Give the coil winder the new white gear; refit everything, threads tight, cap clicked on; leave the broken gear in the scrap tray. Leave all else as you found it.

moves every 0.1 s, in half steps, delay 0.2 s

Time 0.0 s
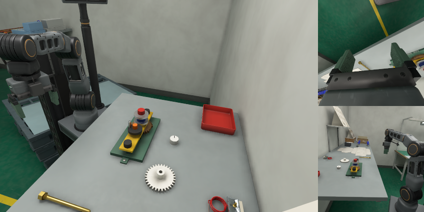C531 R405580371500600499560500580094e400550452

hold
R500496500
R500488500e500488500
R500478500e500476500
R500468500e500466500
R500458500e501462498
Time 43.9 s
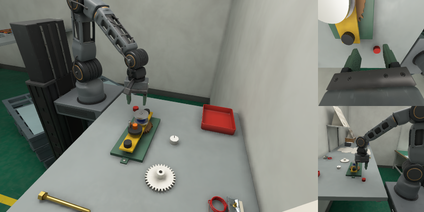C531 R482594411500600500400500510066e424503455

R524492408498520499500
R521522422498518499500
R510542455
R504548486
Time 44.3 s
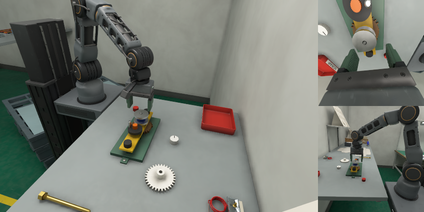C531 R487592392500600501403500525071e433507445

R500540500
R501530503
R499518502
hold
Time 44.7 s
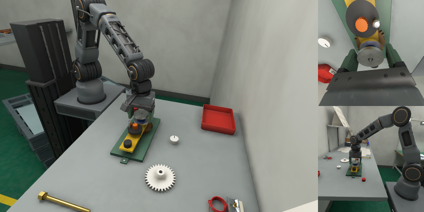C531 R488600390500600500403500526071e436509441

R500500500
hold
hold
R500504500
R501508498500500500460
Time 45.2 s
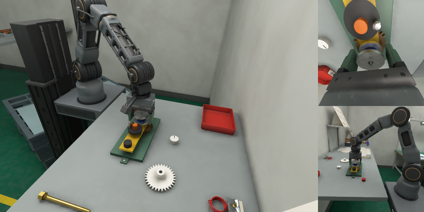C531 R488601390500600500403500526071e436509441

R501506498500500500460
R501500498500500500460
hold
R500500500500500500460
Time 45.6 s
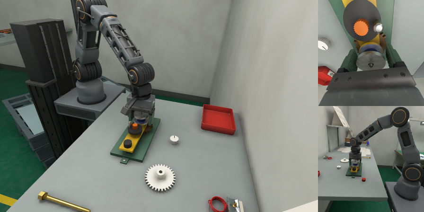C531 R488602389500600500403500526068e437510440

R500502500500500500460
R500500500500500500490
R500500500500500500490
R500500500500500500490
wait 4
R500478500
R500454500
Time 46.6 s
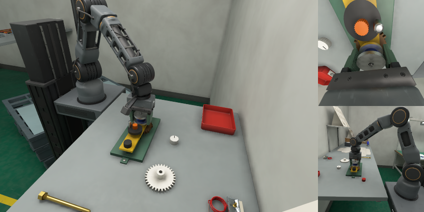C531 R488602389500600500403500526057e437510440

R500434500
R504432500500504500500
R524452507500516500500
R545480515500526500500
